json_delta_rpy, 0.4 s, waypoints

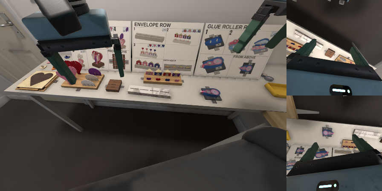R 414 -400 1104, 0 0 -100, 0 100 0, 110. L 426 53 1071, 0 0 -100, 0 100 0, 110. Base. Camera 209 -16 1225, 62 -15 -77, -23 -97 0

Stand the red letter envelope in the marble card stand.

{"right": {"position": {"x": 3.5, "y": -0.9, "z": -1.8}, "rotation": {"roll": 0.1, "pitch": 0.2, "yaw": 0.0}}, "left": {"position": {"x": 3.4, "y": -1.0, "z": -1.5}, "rotation": {"roll": 0.1, "pitch": 0.2, "yaw": 0.0}}, "base": {"forward": 75.6, "left": -16.3, "turn_left": -9.6}}
